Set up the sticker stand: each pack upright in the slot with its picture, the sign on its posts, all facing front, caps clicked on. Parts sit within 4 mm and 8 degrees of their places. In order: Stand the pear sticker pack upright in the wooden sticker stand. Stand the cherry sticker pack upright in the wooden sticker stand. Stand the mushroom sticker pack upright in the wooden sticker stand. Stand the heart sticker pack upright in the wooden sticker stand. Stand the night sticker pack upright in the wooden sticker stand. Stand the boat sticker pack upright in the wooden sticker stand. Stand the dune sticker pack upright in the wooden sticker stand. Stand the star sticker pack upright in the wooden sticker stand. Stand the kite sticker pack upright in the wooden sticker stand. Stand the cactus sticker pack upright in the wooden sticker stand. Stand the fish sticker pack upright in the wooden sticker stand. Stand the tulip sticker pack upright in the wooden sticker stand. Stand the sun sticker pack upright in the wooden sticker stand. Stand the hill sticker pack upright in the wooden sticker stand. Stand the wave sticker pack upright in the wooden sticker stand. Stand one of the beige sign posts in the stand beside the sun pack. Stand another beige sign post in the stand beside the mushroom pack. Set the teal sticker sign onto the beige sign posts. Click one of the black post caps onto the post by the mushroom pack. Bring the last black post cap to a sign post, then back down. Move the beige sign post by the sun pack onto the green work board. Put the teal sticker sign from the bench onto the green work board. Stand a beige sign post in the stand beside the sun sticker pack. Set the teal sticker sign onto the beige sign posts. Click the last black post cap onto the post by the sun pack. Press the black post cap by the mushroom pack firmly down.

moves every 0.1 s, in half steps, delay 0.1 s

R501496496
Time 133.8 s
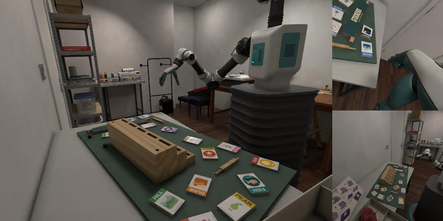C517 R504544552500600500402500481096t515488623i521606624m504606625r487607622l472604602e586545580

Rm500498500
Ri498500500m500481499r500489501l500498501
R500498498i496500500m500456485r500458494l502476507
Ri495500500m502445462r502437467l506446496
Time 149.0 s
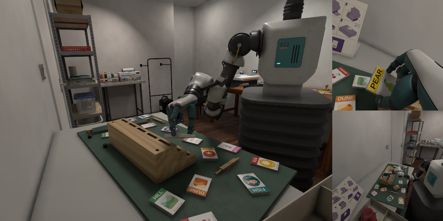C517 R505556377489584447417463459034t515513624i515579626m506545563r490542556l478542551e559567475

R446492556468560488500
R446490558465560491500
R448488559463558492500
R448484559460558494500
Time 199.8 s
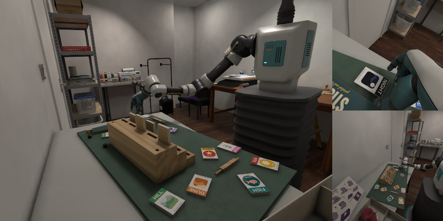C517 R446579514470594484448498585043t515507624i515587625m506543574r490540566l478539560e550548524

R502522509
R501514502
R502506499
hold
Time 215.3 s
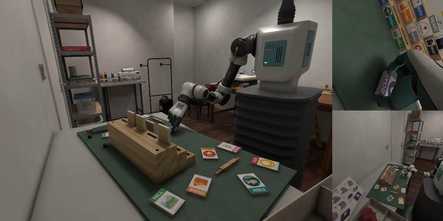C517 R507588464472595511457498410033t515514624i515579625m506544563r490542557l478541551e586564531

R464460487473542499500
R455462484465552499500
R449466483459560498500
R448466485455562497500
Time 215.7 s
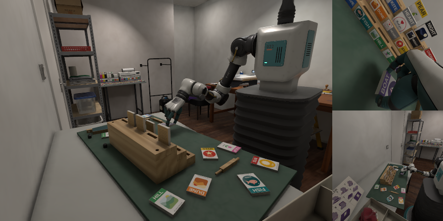C517 R500581462474597500433483428034t515513624i515579625m506545563r490542556l478541551e584564528

R448466485455562497500
R448466487455560499500
R448468487453560498500
R450468487453558498500
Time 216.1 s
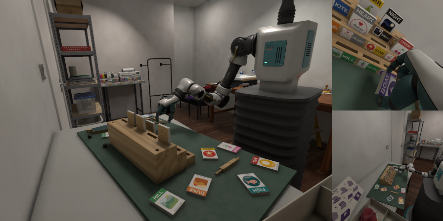C517 R489575458473595482411468468034t515513624i515579625m506545563r490542556l478541551e582567520

R450468487451558500500
R452468488451558500500
R452468488451560500500
R452468488451558500500
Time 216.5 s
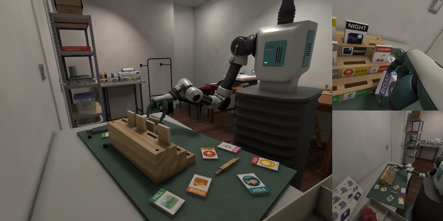C517 R479569456464586464407467515034t515513624i515579625m506545563r490542556l478541551e580568509

R452470488450556502500
R454472488452556502500
R457476489454552503500
R466482489460546502500
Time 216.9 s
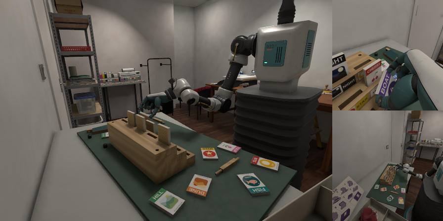C517 R469563453448572454421479557034t515513624i515579625m506545563r490542556l478541551e576568497

R475494492468534502500
R485506494481522503500
R493516496489512501500
R499514498
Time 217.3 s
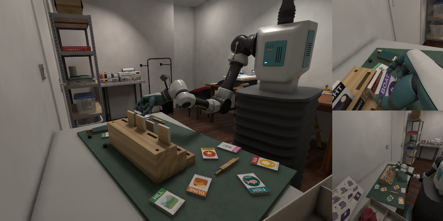C517 R463563452437563454435490575034t515513624i515579625m506545563r490542556l478541551e575567491

R502506499
hold
R504498501
hold
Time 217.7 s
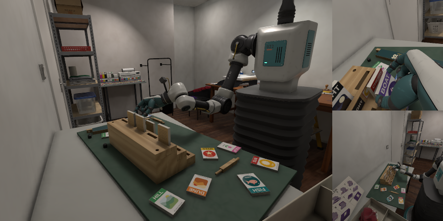C517 R463565451437562454436491576034t515513624i515579625m506545563r490542556l478541551e575567491

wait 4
R504496501
hold
hold
hold
R502502500
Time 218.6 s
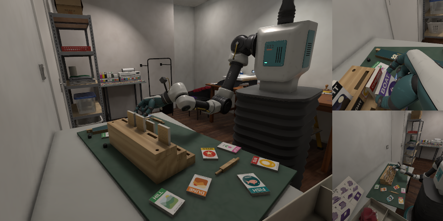C517 R463565452437562454436491576034t515513624i515579625m506545563r490542556l478541551e575567492

R502508500502500499500
R502510500
R500506498t500516498
R499502496
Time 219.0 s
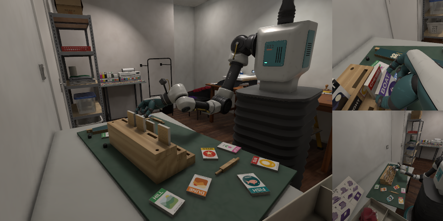C517 R463567452437563454436491576034t514513624i515579625m506545563r490542556l478541551e575567492

R498502493
R500500492
R501500494
R503500497496502499500
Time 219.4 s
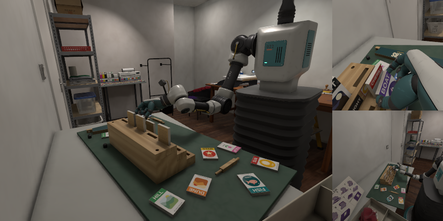C517 R462568451437563454436491576034t514514624i515579625m506545563r490542556l478541551e575567491

R502502500495502497500
R500502506490504491500
R499502512488506491500
R508500518
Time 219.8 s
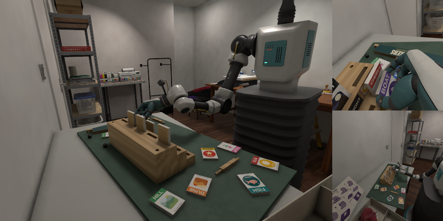C517 R462569452439563452438499578034t514514624i515579625m506545563r490542556l478541551e574566491

R520500520
R528504520
R527508517
R517512513
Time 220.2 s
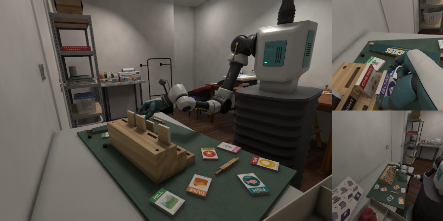C517 R466570455439563452438500578034t514514624i515579625m506545563r490542556l478541551e577568496

R511512507
R505510503
hold
hold
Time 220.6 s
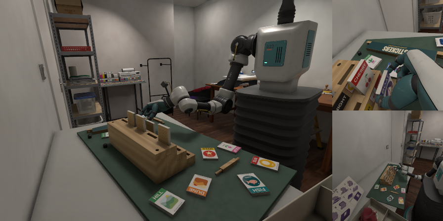C517 R467573456439563452438500578034t514514624i515579625m506545563r490542556l478541551e579568497

R502496499
hold
Rt501508499i501493499
R502496499502500499500t501500500i500499500
R504492501t500498500i500502500
R509484504t500496500i500504500
R516470510t500494500i500506500m500499503r500499502l500499501
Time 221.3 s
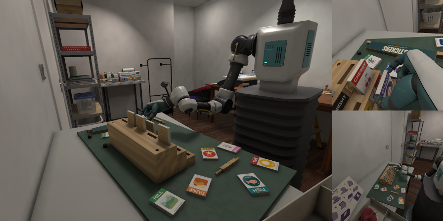C517 R467572457439564452438500578037t514511624i515581625m506545563r490542556l478541551e578568497

R521452514m500499507r500497503l501497503
R523434516t501498500m500498507r500499506l501498505
R519418513m500500506r500499504
R514406508m500500505r500500503
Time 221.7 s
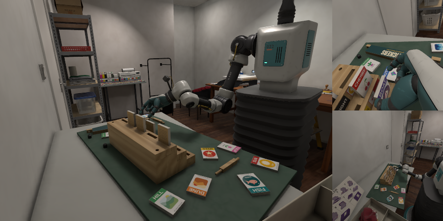C517 R471563460439564453438500578043t515507624i515586625m506543570r490540561l479539555e577568499

R508396502r500500502l500500502
R502400499500500500500r500500502
R500406498r500500502l500500502
R502428499m500500501r500500502
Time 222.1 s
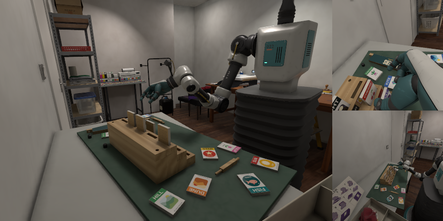C517 R472545460439564452438500578043t515507624i515586625m506543574r490540564l478539557e569565495

R504450499r500500502l501500502
R504472501
R502484500500500502500l500500501
hold
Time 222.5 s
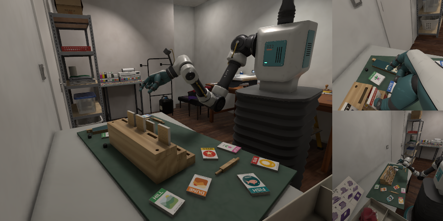C517 R472536460439564452438500578043t515507624i515586625m506543574r490540566l479539560e565563493

R502496499
hold
hold
B500500505
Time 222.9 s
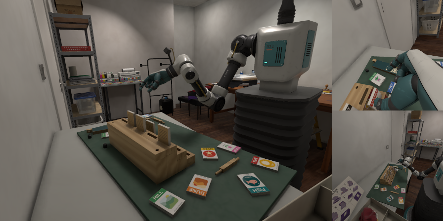C517 R472536460439563452438500578043t515507624i515586625m506543574r490540566l478539560e566563493

B501499514
B502499526
B504499537
B505498548
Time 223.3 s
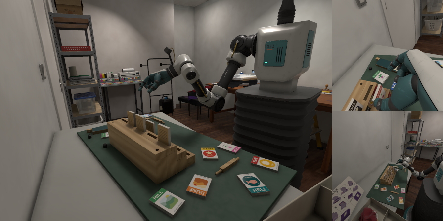C517 R472536452442563449434500575043t515507624i515586625m506543574r490540566l478539560e563563488

B505497558
B505497566
B506498573
B507498577
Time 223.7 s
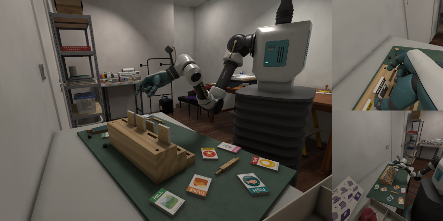C517 R474536424451563440422500563043t515507624i515586625m506543574r490540566l478539560e558563474

B508497582
B508497584
B507497583
B507497582
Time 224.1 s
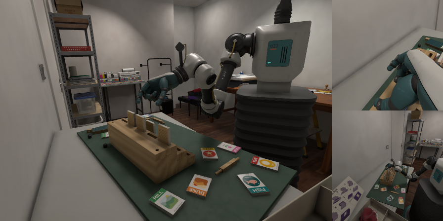C517 R485536387466563430410500543043t515507624i515586625m506543574r490540566l478539560e555563455

B507497579
B507497574
B506498568
B505498560
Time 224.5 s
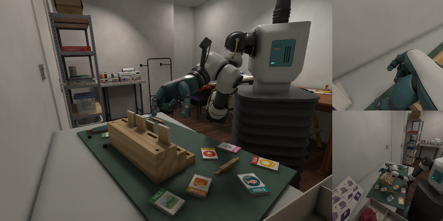C517 R503536355482563425403499522043t515507624i515586625m506543574r490540566l478539560e557563437

B504498551
B503498540
B502499529
B502500518
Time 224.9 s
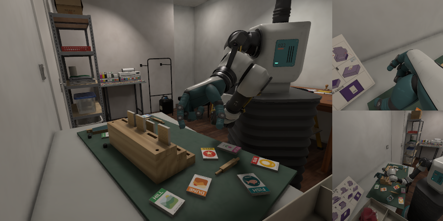C517 R519536337494563423400500508043t515507624i515586625m506543574r490540566l478539560e559563428

hold
hold
hold
hold
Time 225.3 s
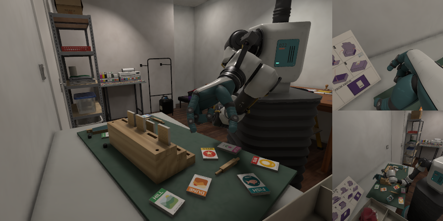C517 R521536335494563423400500507043t515507624i515586625m506543574r490540566l478539560e560563426

R502500500503494503500
R500504498507488504500
R500510498514476508500
R499514496520466511500
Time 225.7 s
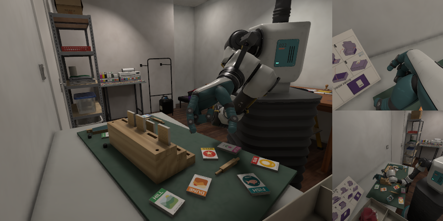C517 R520537335497566425400498502043t515507624i515586625m506543574r490540566l478539560e556562428

R501522496527452517500
R501526494530444520500
R503528495532438521500
R505528495532436521500
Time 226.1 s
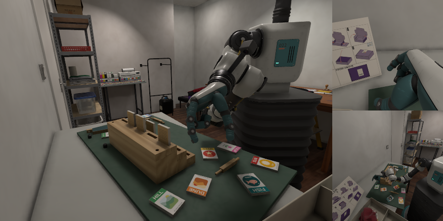C517 R521542334511578439406489469043t515507624i515587625m506543574r490540566l478539560e543559434

R505530497532436521500
R503530497530434520500
R500530498528434518500
R500530502527434515500
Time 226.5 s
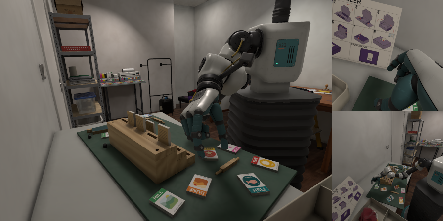C517 R521549334521591464430488430043t515507624i515587625m506543574r490540566l478539560e531552437

R499532506523432514500
R498532508519432513500
R499532510517430513500
R499532512516428510500
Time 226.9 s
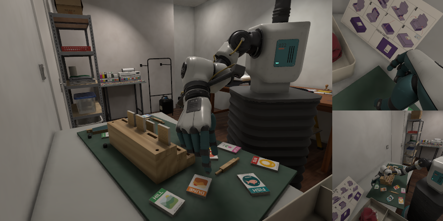C517 R521558337522597492474497403043t515507624i515587625m506543574r490540566l478539560e523545437

R498532516513428507500
R497534520509428504500
R498534524505428503500
R497534526503428503500
